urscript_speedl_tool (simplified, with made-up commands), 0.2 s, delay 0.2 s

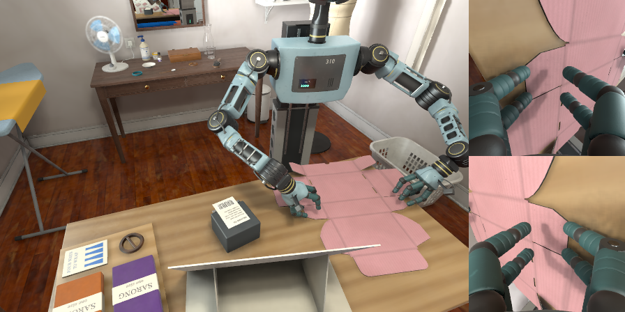R 246 710 659, 63 77 8, -77 63 -9, 36, tips 19 -25 132, 19 26 131, -19 27 131, -19 -25 131. L 591 711 703, -63 77 -8, -77 -63 -9, 36, tips 18 26 131, 19 -27 131, -19 -27 131, -19 25 131. Base. Camera 1520, -1 60 80, 100 2 0

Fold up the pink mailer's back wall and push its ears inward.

right: speedl(in_tool([-0.003, -0.101, -0.038, 0.00, 0.00, 0.00]), a=5)
right: rq_move(186)
right: set_thumb([0.000, 0.000, 0.000])
right: set_index([0.000, -0.009, -0.004])
right: set_middle([0.000, -0.013, -0.004])
right: set_ring([0.000, 0.000, 0.000])
left: speedl(in_tool([0.000, 0.092, -0.040, 0.00, 0.00, 0.00]), a=5)
left: rq_move(187)
left: set_thumb([0.000, 0.000, 0.000])
left: set_index([0.000, 0.011, -0.004])
left: set_middle([0.000, 0.011, -0.004])
left: set_ring([0.000, 0.000, 0.000])
set_base([0.000, 0.000, 0.00])
